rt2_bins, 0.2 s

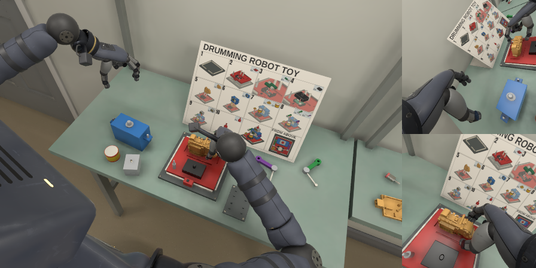R 517 -155 866, -1 28 -96, 99 -11 -4, 46, tips 15 16 124, 24 77 125, 6 77 125, -10 40 66, -21 39 59. L 593 169 1001, 0 0 -100, -71 71 0, 76, tips 15 -1 124, 24 -92 125, 6 -92 125, -10 -41 66, -21 -39 59. Base. Camera 36 -214 1591, 59 12 -80, 27 -96 5

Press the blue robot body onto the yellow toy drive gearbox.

0 128 127 147 128 128 129 133 128 128 128 128 128 128 128 128 128 128 128 128 128 128 128 120 122 121 134 134 147 48 128 129 128 128 128 128 128 128 128 128 128 128 128 128 128 128 128 128
